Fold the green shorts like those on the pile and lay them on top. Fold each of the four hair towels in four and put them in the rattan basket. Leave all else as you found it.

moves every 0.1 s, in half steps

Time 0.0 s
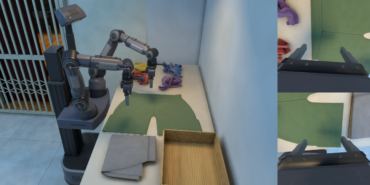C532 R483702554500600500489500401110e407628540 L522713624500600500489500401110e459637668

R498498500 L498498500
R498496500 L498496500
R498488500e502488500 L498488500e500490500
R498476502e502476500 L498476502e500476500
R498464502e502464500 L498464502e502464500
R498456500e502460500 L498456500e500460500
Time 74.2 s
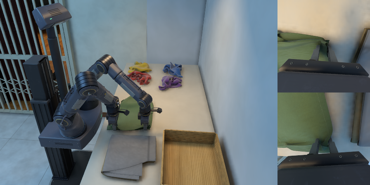C532 R460745538502599516489517402027e441630479 L509746538502599516489516402025e451643560

hold
hold
hold
R501502510508500499492 L499504510506500497493
R501502512512500499490 L500504514510500497490
R500504516514500498490 L500504516512500499490
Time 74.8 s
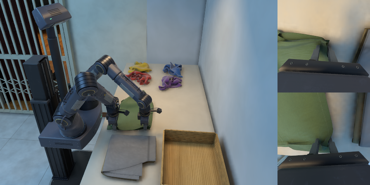C532 R460745538502598520489520403029e440630478 L509745538503598519489520403020e450644558

R500504518512500499500 L500504518514498500500
R500506520 L502504514508500499492
R499506512504500500491 L502506516504500500492
R500508514502500500490 L502506516502500500492
R500508514502500500490
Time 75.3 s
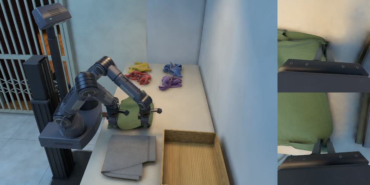C532 R461745541503597523489523403011e441631478 L509745541503597524489525404011e450645557

R500508514504500500492 L501508506500500500494
R501506506504500500495 L498506504500500500494
R498506504502500500494 L498506504500500500494
R498506504502500500495
L498508504500500500495
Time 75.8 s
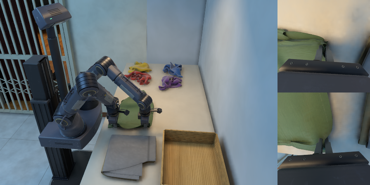C532 R461745542503597524489525404007e441631478 L509745541503597525489525404009e450645557

L500508504500500500495
L500508504498500500495
hold
hold
hold
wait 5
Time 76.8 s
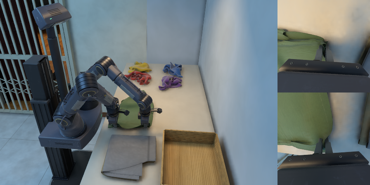C532 R461745542503597525489525404008e441631477 L509745541503597525489525404009e450645557

R498486504492500503500e498498504 L501488506494500499500
R499466506486500502500e489488507 L501466508488500499500
R497452510482500502500e481482512 L501452508484500500500
R495446511484500502500e477478515 L501446506484500502500
R497444510484500502500 L501444506484500502500
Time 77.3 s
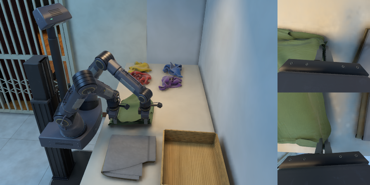C532 R461737543502599515489515402005e437628479 L509737542502599516489516402007e449638564

R497450508486500502490 L501448508486500502500
R497468506 L501468506
L500486502496500500500
L500498500
hold
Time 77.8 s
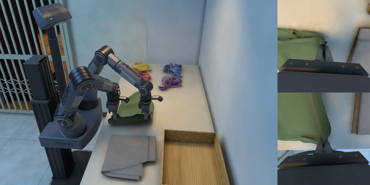C532 R461730544501600509489509401004e434625481 L510730543501600509489509401007e448633570

R498500500498498500500
hold
hold
hold
R499472510500496500500 L500472516498494500500
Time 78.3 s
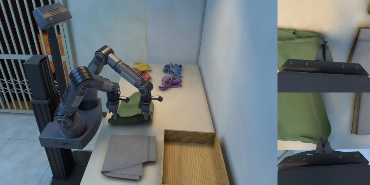C532 R461730544501600508489508401004e435625481 L510730543501600509489509401007e448633570

R502446518498490500500 L502444534498488500500
R503430524496488500500 L503428544496486498500
R503432524496488502500 L503430542496488498500
R504432522496486500500 L502430540496488500500
R504434520496486500500 L501430542498486500500
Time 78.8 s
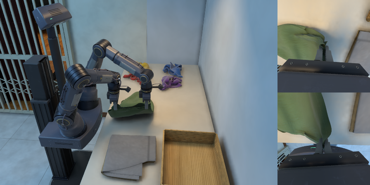C532 R462714549500600506499506400004e430623482 L511715553501600506499506400007e444626579

R502440514496480500500e496500498 L497438545498480500500
R500450504496474500500e499502494 L489450544496474498500
R502456500496470498500 L487456546496470498500
R502458500496470498500 L487454546496470498500
R502458500496470498500 L487456546498470500500
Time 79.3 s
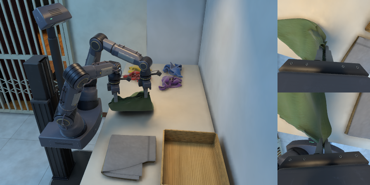C532 R463701551500600503521503402005e429622482 L509701564500600503521503402007e438620588

R502458500496472500500 L487456544498470500500
R502456500496472500500 L487458544496472500500
R502458500498470498500 L485458544496472498500e475486525
R504460498498468498500 L481460542498468498500
R504462496498468500500 L472462537500466500500
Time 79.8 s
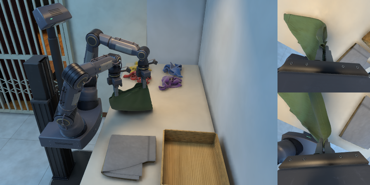C532 R464690550500600500546500411005e428622482 L505690575501600500546500411007e431615596

R506462495500466500500 L470462538500466500500
R508464497500466500500 L470462536500466500500
R508464495500466500500 L468462536500466500500
R508464497500466500500e513508494 L468464538502466502500
R506462495500466500500 L468462538500466502500
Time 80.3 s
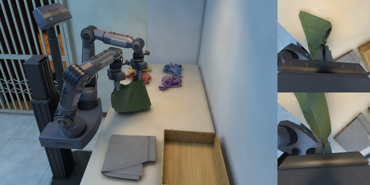C532 R466681549500600500571500430005e429623480 L498681585501600500571500430007e422612604

R506464495500466500500 L470464536500466500500
R508468497500466500500 L465468530500466500500
R512472501498464500500 L460472524500464500500
R514476500498464500500 L460474521500464500500
R514476500500464498500 L460474521500464500500
